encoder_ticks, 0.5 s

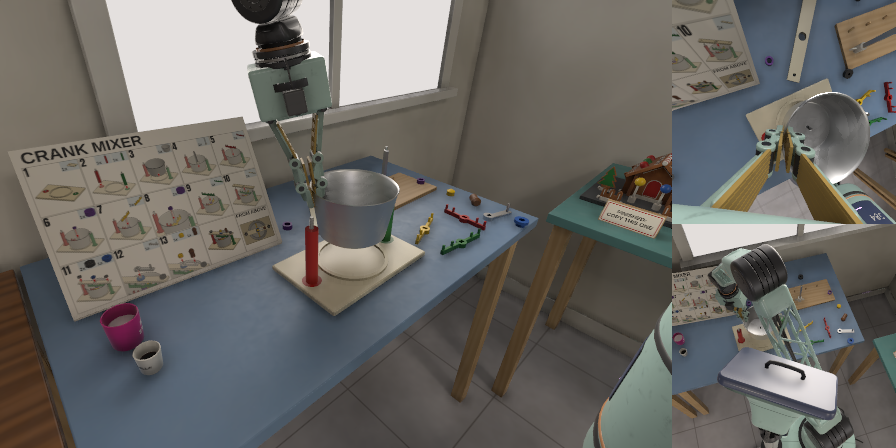R joints -37 36 110 -11 42 58, 590 373 176, -4 -19 -98, -20 -96 19, 4. Torso joints 150. Base. Camera -10 607 488, 78 -37 -51, -41 -91 3
1623,2462,3299,1924,2531,2705,4,150,0,0,2048

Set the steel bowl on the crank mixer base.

1623,2500,3310,1913,2485,2721,0,151,0,0,2048
